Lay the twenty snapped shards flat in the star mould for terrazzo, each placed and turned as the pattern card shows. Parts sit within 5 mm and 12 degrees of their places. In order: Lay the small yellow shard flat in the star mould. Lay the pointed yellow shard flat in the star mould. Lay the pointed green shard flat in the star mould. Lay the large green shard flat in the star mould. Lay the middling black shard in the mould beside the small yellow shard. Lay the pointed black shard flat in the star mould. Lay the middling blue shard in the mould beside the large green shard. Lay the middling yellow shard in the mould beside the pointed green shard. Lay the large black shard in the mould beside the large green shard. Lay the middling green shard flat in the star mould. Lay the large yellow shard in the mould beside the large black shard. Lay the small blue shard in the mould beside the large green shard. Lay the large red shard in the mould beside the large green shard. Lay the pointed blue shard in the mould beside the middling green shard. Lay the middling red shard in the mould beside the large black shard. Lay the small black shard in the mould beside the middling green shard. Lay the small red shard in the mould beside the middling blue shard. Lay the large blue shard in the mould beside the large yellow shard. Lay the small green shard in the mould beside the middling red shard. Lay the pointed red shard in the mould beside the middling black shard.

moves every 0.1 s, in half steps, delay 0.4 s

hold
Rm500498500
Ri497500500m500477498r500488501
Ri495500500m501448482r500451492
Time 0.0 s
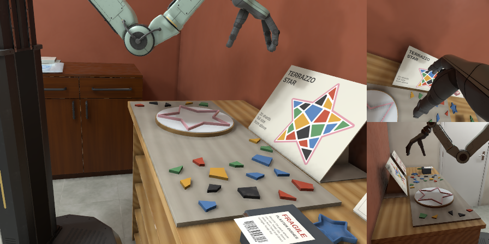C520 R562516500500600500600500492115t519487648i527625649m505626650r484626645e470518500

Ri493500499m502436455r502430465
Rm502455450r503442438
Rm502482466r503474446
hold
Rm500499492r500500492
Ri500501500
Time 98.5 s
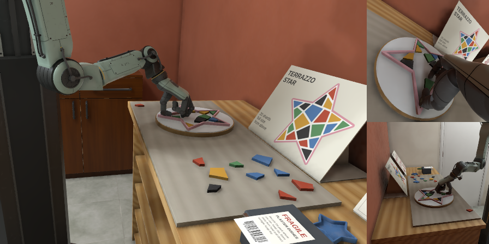C520 R503593521500600500600500493020t522529629i523583631m508553582r487549574e420542451

R501478492t500498500i500502500m500500501
R508476477t499495500i499505500
R514476458t499494501i499506501
R521478430
R525482409
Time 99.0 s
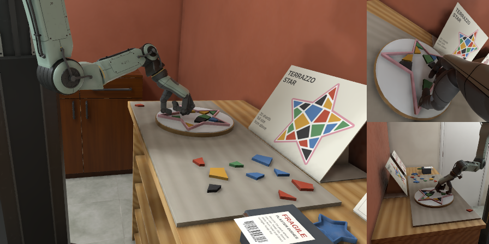C520 R504590521500600500600500493021t522529628i523584630m508553589r487549580e420542451

R532492395
R534498388
R533500386
R532500389
R532500392
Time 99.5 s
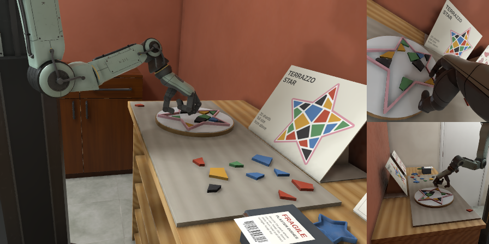C520 R508584503500600501600500494030t521523629i522590631m508553589r487549580e416543444

R532500392
R532500395
R532502395
R532504392497500500500
R534508391
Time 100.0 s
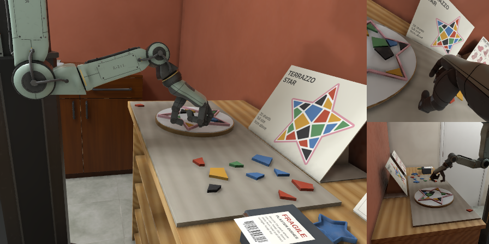C520 R517584472499600501600501494030t521522629i522590631m508553589r487549580e408543439

R534512391
R533516393
R529518404
R521518425
R516518448
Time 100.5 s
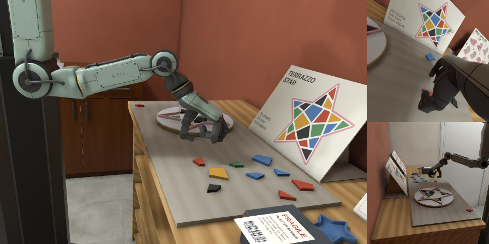C520 R525585442499600501600501494030t521522629i522590631m508553589r487549580e410543441

R510516473
R504512489
hold
R500502500499500498500
hold
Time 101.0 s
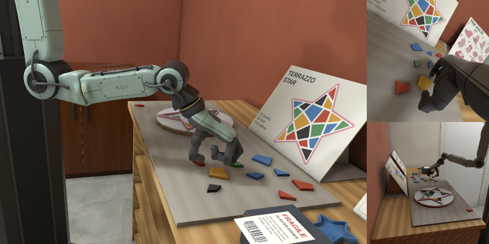C520 R531590422499600501600501494030t521522629i522590631m508553589r487549580e418543439

hold
hold
R508510507
R516520511
R516522511500498500500
R510522507
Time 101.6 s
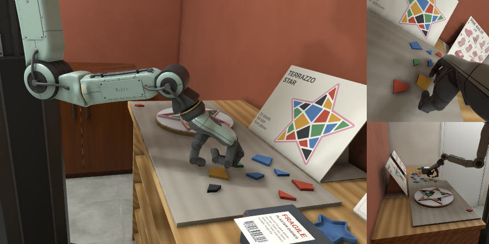C520 R531592420500600500600500494030t521522629i522590631m508553589r487549580e418543439

R504516502
R500508500t500501499i500499499
R500504500t501505499i501496499
R500504500
Ri501495500
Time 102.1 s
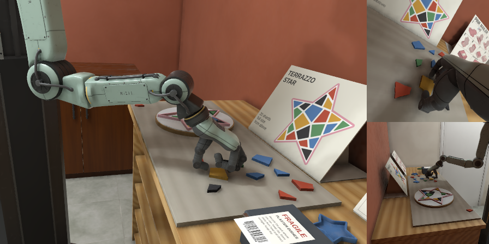C520 R534596422500600500600500495030t521522629i522590631m508553589r487549580e420543439

Rt500503500i500495500
Rt500499500i500499500
Rt500502499i500498499m500500498r500500498
R500500500t500504499i500497499m500500496r500500496
R500498500
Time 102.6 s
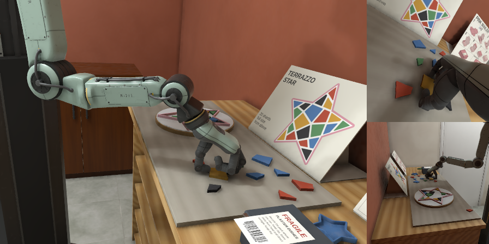C520 R534598422500600500600500495024t522526629i523585630m508553589r487549580e420543439

R500492500t501505499i501495499m500500496r500500496
R500484500m500500496r500500497
R500474503m500500496r500500497
R499464508500496500500m500500496r500501497
R495458526500488500500
R490460547500478500500t500505498m500500497r500501497
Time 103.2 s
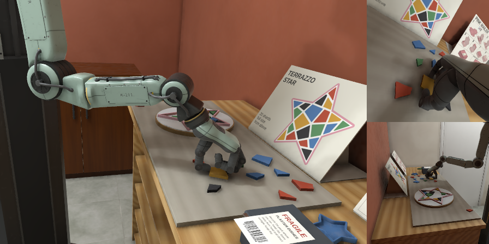C520 R534597422500600500600500495023t522527629i522585631m508553584r487549575e420543439

R483466575501466502500m500500497r500501497
R478474598501454502500
R475486618500446500500m500501498r500501498
R472496627501442502500
R470500631501440502500
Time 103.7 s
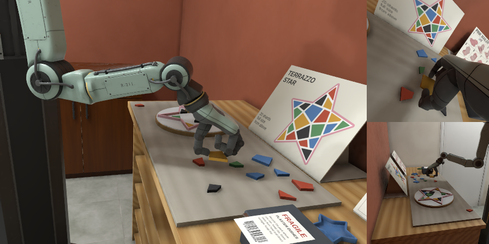C520 R533587430501600500600499507023t523527629i523585631m508553579r487550570e419543439

R473500632503440500500
R472502630503440500500
R470502631503440500500
R471504633504440502500
R473506632502440503500
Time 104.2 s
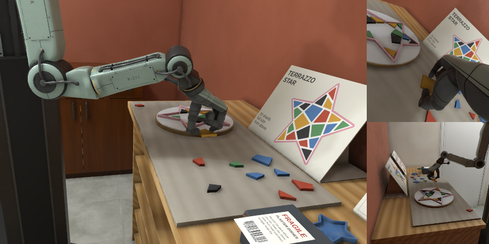C520 R526584464500600499583500556024t523527629i523585631m508554576r487551568e419543441

R474508626501442502500
R475508618503446500500
R479508595504456502500
R484508569503468500500
R491510542503480500500
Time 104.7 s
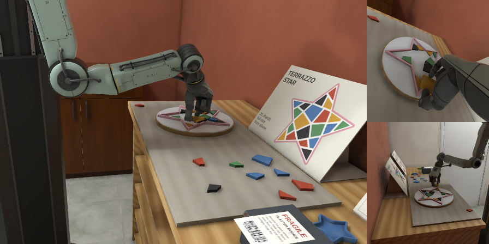C520 R519585500500600498540501592024t523527629i523585631m508554576r487551567e429542445

R495508521503490500500
hold
R500502503
hold
R500500500
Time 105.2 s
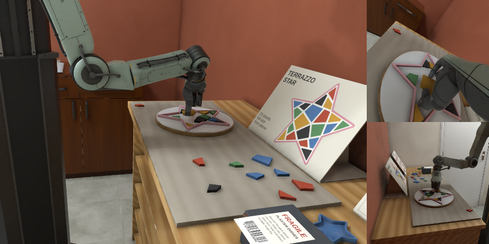C520 R515587520500600499509501600024t523527629i523585631m508554576r487551567e440539453

hold
hold
R499508498500498500500
R499516496
R500520497500498500500
R499518498
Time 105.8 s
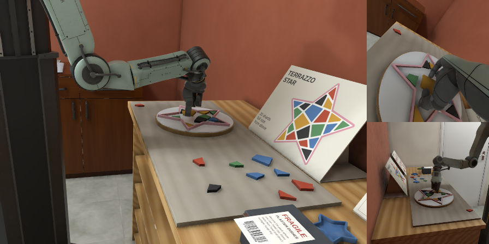C520 R515588520500600500508500600024t523527629i523585631m508554576r487551567e440539454

R500512500
R500508500t499503499i500496498
Rt500501500i500499500
Rt500499500i500501500
hold
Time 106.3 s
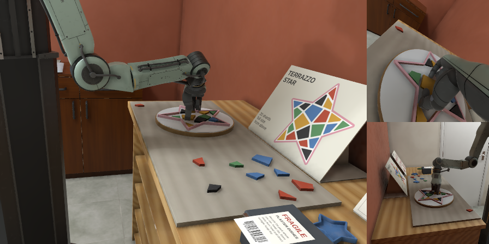C520 R515592520500600500506500600024t523527629i523585631m508554576r487551567e440539453

Rt500498500i500501500
Rt500497500i500503500m500499504r500499504
Rt500498500m500498508r500498507
Rm500498509r500497508
Rm500500507r500499507
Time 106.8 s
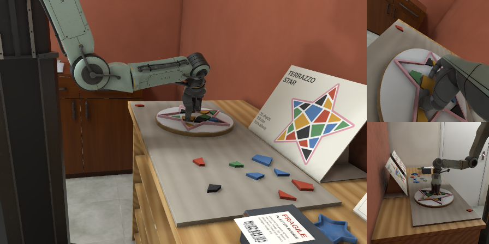C520 R515593520500600500507500600025t522526629i523586631m508554576r487551567e440539453

R500496500m500501505r500500505
R499490498
R500482497m500500502
R504478492t500502500i500498500r500500501
R512474476500502500500t500505500i500494500m500500501
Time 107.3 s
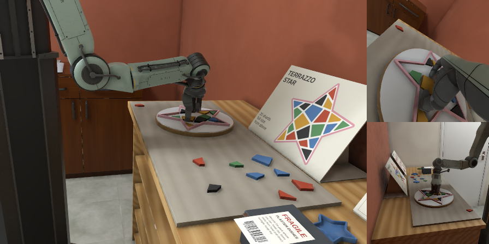C520 R515593520500600500507500600028t522524629i522589631m508552586r487548576e440539453

R521474457501506502500t500505500
R532478432501510502500t500504500
R542484409498514501500t500501500i500498499m500500499r500500499
R552492395498514501500t500498500i500499500m500500501r500499500
R556496387498516501500t500501500m500500501r500500501
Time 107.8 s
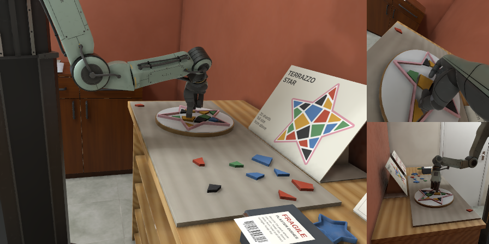C520 R517587516501600500508500600023t522527629i522585631m508553589r487549580e440539453

R558500383497516500500t500501499i500498499m500500499r500500499
R556500381497516500500t500502500i500500499m500500499r500501500
R556500381497518500500i500501500
R556500381497518500500m500500501r500500501
R555502382498516501500
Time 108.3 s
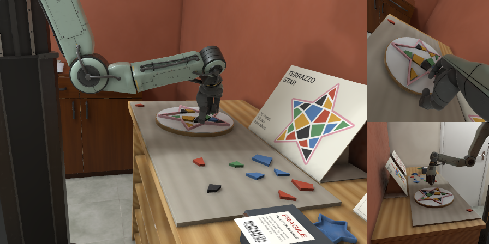C520 R529584489500600501521499598019t522529629i523582631m508553590r487548580e443538446

R558502383500516500500
R558506383499516498500
R555512382497516500500
R553516386497516500500
R550518396497516500500
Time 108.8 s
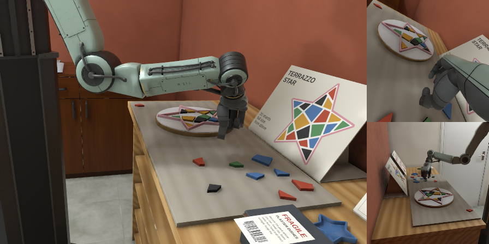C520 R544584456499600501536499593018t522530629i523583630m508553590r487549580e452535437

R541518415497512500500
R531518437496508498500
R518516464498506497500
R508514484499504498500
R502510496
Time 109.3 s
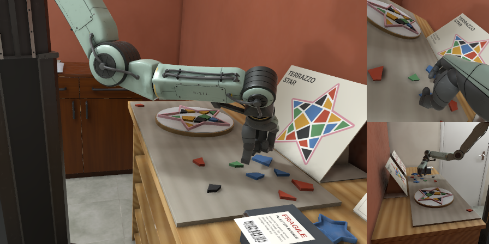C520 R558588425499600501550499587018t522530629i523583630m508553590r487549580e465527424

R502504499
hold
hold
hold
R498510511
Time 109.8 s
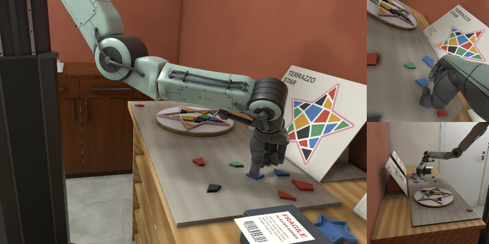C520 R561592418500600500553500585018t522530629i523583630m508553590r487549580e470523419

R499520518
R499524518
R500522513
R499516506
R500510503t500502500i500498500
R500504500t500505500i501495500
hold
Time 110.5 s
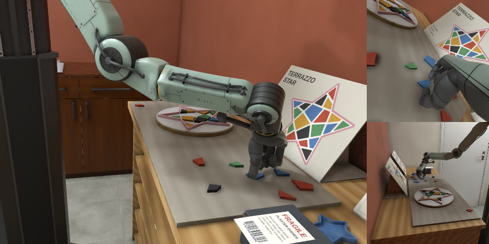C520 R561595421500600500553500585018t522530629i523583630m508553590r487549580e470523420

Ri501495500
Rt500498500i500495500
Rt500499499i500498499m500500499r500500499
Rt500502498i500497498m500500496r500500496
Rt500504498
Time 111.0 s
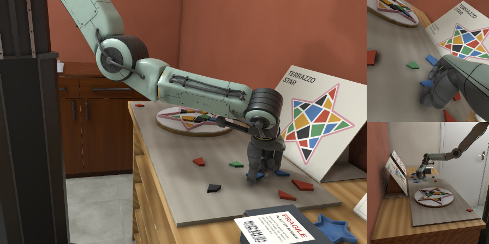C520 R561598422500600500553500585013t523534629i524579631m508553590r487549580e470523421

Rt500505499i500496499m500500496r500500496
R500492500m500500496r500500497
R500484500i501495498m500500496r500500497
R500472503i501495498m500500496r500500497
R498464507500502500500m500500496r500501497
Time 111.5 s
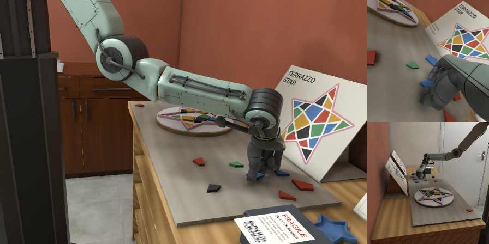C520 R561598422500600500553500585012t522534628i523577630m508553586r487549577e470523421

R495460524500510500500
R490460544500518500500m500500497r500501497
R484466569500526500500
R481476591500534500500m500501497r500501497
R476488609501540502500
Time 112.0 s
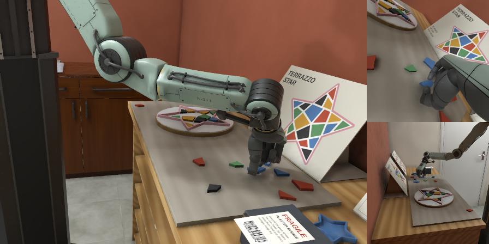C520 R561592422500600500554500584012t522534629i523577631m508553580r487549572e468525422

R474496616501542502500
R474500613500542500500
R476500609499542498500
R477500607502540499500
R477500604502538499500
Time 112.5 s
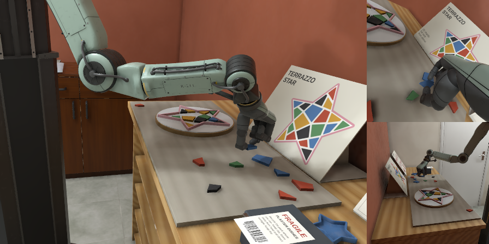C520 R557584443500600500575500566013t522534629i523577631m508554576r487551568e454534434

R478500601502538499500
R478500601502538499500
R478500598500536500500
R479500600500536500500
R479500603502538499500
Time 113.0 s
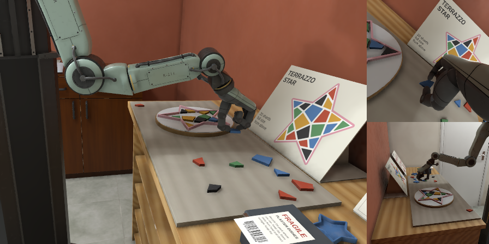C520 R551584473500600499594501533013t522534629i524577631m508554575r487551567e440539445

R477502607502540499500
R475504611501542502500
R476506609501542502500
R478506605500540500500
R481508591500534500500
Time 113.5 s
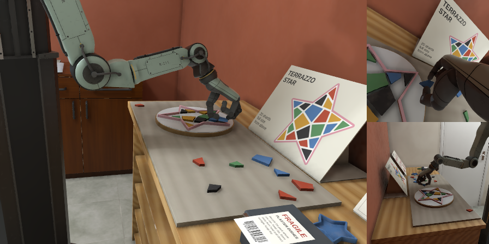C520 R546584501500600500600500497013t522534629i524577631m508554575r487551567e440538456

R485508571500526500500
R489508543501518502500
R495506521501508502500
R499504508
R498502501500500500500
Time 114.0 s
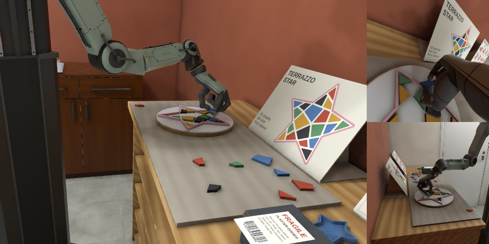C520 R540586530500600500592500460013t522534629i524577631m508554575r487551567e449529477

R500500500
hold
hold
R499506498
R499512498
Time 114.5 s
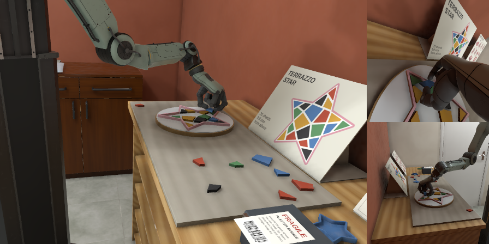C520 R539588536500600500588500453013t522534629i524577631m508554575r487551567e452525484

R500514500
R501512502
R500508500
R500504500t500503499i500496499r500501500
Rt500501500i500499500
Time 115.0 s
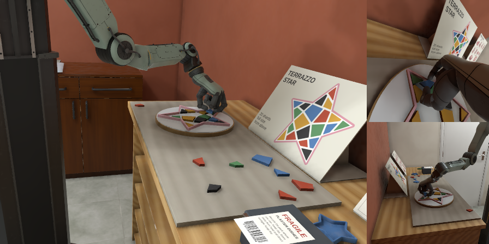C520 R539589536500600500588500453013t522534629i524577631m508554575r487551567e452525484

Rt500499500i500501500r500499500
Rr500499500
Rt500499500i500502500
Rt500498500i500503500m500499506r500499505
Rt500499500
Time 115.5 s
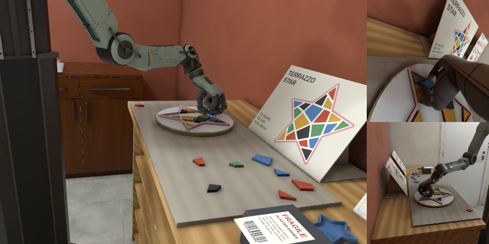C520 R539591536500600500588500453013t522534629i523577631m508554575r487551567e452525484

Rr500499504
hold
R500496500
R500492500
R500486497m500500503r500500503
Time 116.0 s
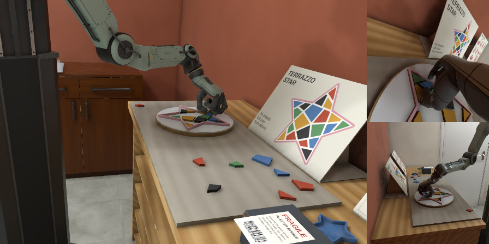C520 R539591536500600500588500453016t522532629i523580631m508553581r487549572e452525484

R501480492t500499500i499501500m500500506r500499505
R509478476500498500500t500495500i499505500m500500506r500499505
R518480457500496500500t500492499i499508499m500500504r500500504
R526484431500494500500t500493500i499507499m500500502
R537486408500492500500t500496500m500500502
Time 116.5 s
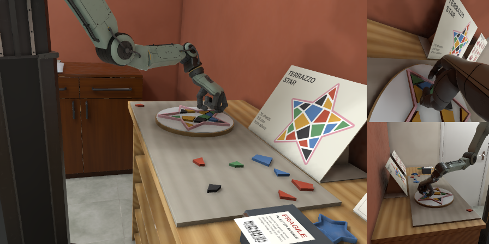C520 R539589536500600500588500453016t522532629i523580631m508553583r487549574e452525484

R544492391500490500500
R546498384500488500500
R546500384500488500500
R546500384500488500500
R548500383499488498500
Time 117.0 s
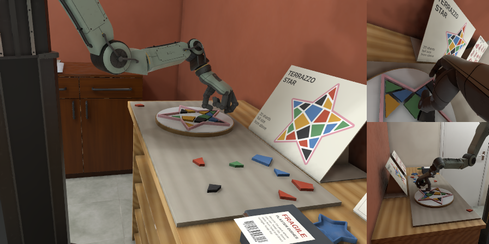C520 R546584518500600500591500458029t522523629i522589630m508553589r487549579e450530474

R549500382499490498500
R548500380500490500500
R546500381500490500500
R548500383500490497500
R548500383500488497500
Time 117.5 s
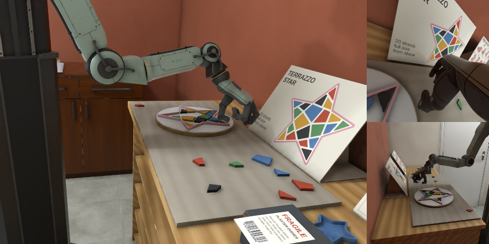C520 R558584486500600500595500469029t522523629i522589630m508553590r487549579e449535458

R545500382499488498500
R548500383499490498500
R548506383499490498500
R548510383499488498500
R544514388499490498500
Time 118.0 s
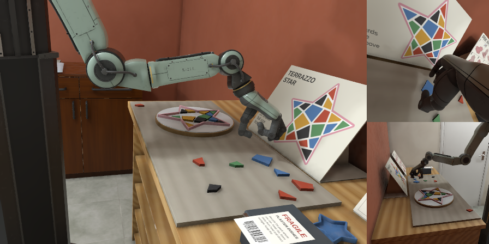C520 R571584452499600501598501480029t522523629i522589630m508553590r487549579e454534446

R541516397500492500500
R534518415500492500500
R525518437499494498500
R514518465
R507514485499498498500
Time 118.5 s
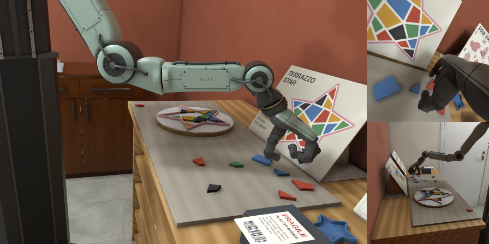C520 R583587420499600500600501490029t522523629i522589630m508553590r487549579e466528433

R502510496
hold
hold
hold
hold
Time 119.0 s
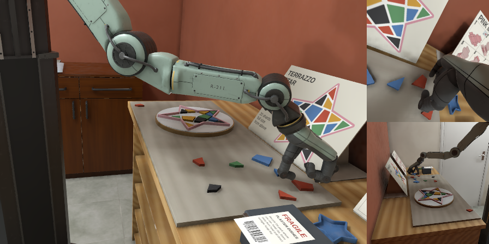C520 R587592408499600500600501495029t522523629i522589630m508553590r487549579e475521425

R508510507
R514520512
R515524514
R510522507
R504516502
R500510500t500502500i500499500
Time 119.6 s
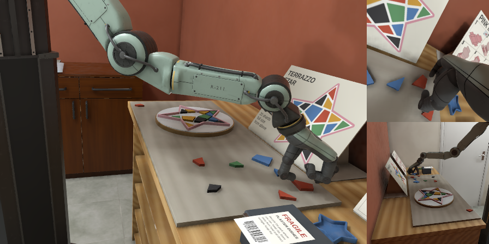C520 R588593408500600500600500495029t522523629i522589630m508553590r487549579e476520425

Rt500505500i500495501
Rt500505500
Rt500505500i501495500
Rt500501500i501494500
Rt500500499i500498499m500500499
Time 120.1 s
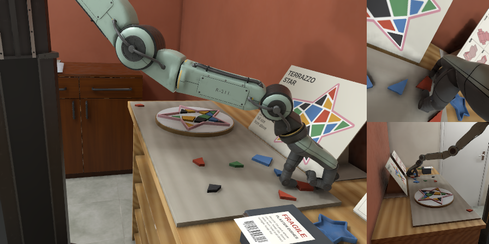C520 R590598410499600500600501494028t522524629i522589630m508553590r487549579e480517425

Rt500502498i500496498m500500496r500500497
Rt500504499
Rt501505499i501495499m500500496r500500496
R500492500m500500496r500500497
R500484500m500500496r500500497
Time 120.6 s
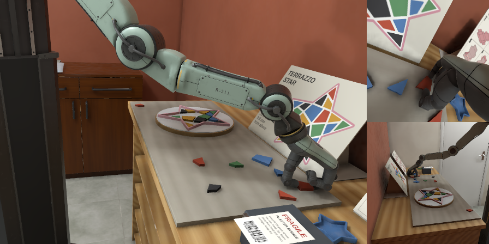C520 R591598410500600500600500494022t522527629i523583631m508553590r487549579e480517425

R500474503m500500496r500500497
R496464508502496499500m500500496r500501497
R488460524502488499500
R476460542500478500500m500500497r500501497
R464466569500466500500
